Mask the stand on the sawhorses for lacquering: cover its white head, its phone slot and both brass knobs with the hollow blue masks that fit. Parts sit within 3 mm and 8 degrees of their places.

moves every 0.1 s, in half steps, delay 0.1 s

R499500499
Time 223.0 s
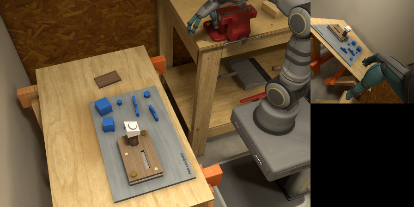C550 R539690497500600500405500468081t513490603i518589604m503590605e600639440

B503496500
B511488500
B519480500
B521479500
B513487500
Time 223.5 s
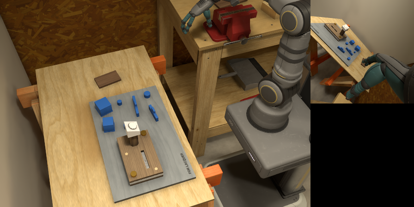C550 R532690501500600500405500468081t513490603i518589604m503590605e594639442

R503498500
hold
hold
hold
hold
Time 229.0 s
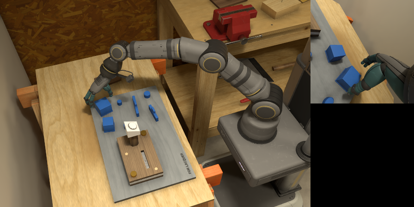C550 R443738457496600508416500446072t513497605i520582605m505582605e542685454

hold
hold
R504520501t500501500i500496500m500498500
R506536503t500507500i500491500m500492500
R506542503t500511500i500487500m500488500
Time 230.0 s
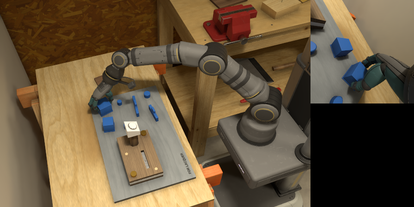C550 R444746457495600508416500446046t513509605i520567605m505567605e542687455

Rt500506499i500494499m500496499
Rt501510499m500495499
Rm500496500
Rt501512499i499493499m500494499
hold
hold
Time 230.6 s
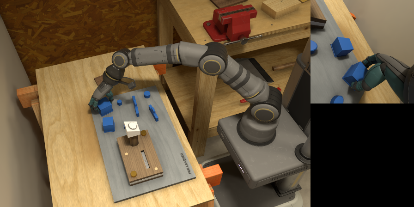C550 R444747457496600508416500446044t513509604i520566605m506566605e542687455

R500480500
R500456497
R507420487500502500500
R518394473500506500500
R534386452500510500500
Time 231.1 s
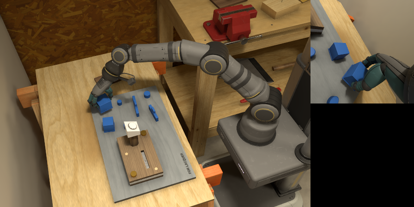C550 R445739456496600508415500447044t513509604i520565605m506566605e543686454

R546392431500514500500
R559406415500516500500
R566416405500516500500
R569424399499516499500
R572430397499518499500
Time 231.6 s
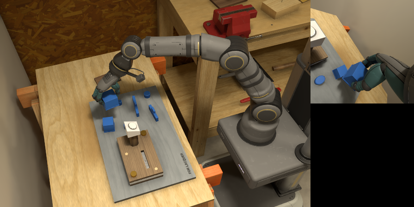C550 R455718441496600508410500455044t513509604i520565605m506566605e555674446

R573438392499518499500
R575448391500518500500
R572468397501518499500
R565490406501518499500
R545506435
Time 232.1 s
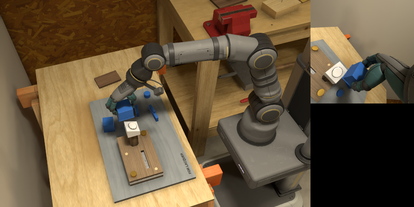C550 R470708419497600509406500467044t513509604i520565605m506566605e571666438

R525514463
R508516486499502499500
R501514496
hold
hold
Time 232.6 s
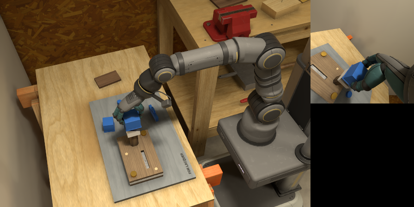C550 R475710413498600509404501471044t513509604i520565605m506566605e576665437

R499502501
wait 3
R500502500501500501500
R500506500503500500500
R500512500
R499518501503500500500
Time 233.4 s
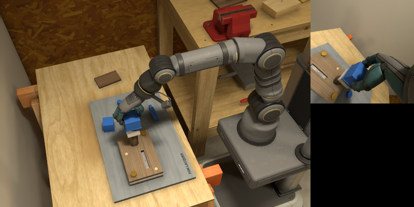C550 R475711413498600509404501471044t513509604i520565605m506566605e576665437

R499524501
R499528501
R500532500
R500534500
R500530500
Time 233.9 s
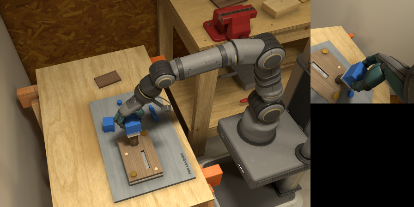C550 R475716413498599510404501471044t513509604i520565605m506566605e576665437

R499524501
R499518501
R499512501
hold
hold
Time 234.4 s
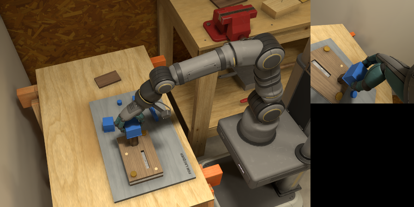C550 R475721413498599510404501471044t513509604i520565605m506566605e576665437

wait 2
Rt501506500i500497500m500498500
R500496500t499500500i500499500m500499500
R500494500t500499500i500501500m500501500
R500490500t500498500i500502500m500502500
R504474501t500498500i500503500m500503500
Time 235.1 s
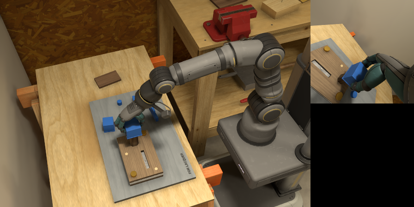C550 R475721413498599510404501471047t513507604i520567605m506567605e576665437

R514458503t500497500i500503500m500503500
R550452510497498500500i500505500m500505500
R585456522496494499500t500499500i500505500m500504500
R606474549493492499500m500503500
R602496576492490497500i500501500m500501500
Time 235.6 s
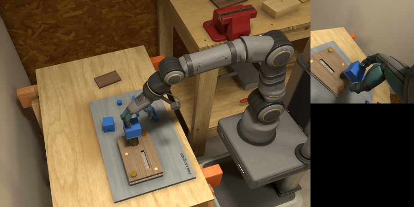C550 R484713415498600509405501470056t513504604i520573605m506573605e583664439

R571522604492490497500
R537540622492490497500
R506554630492492497500
R489566627493492496500
R485588609494494497500
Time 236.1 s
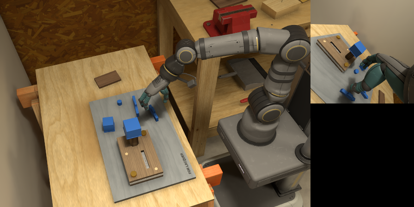C550 R494719437499600503407500463057t513505604i520574605m506574605e596663443

R486604585496494499500
R492602554
R494584528
R497552511
R499526504
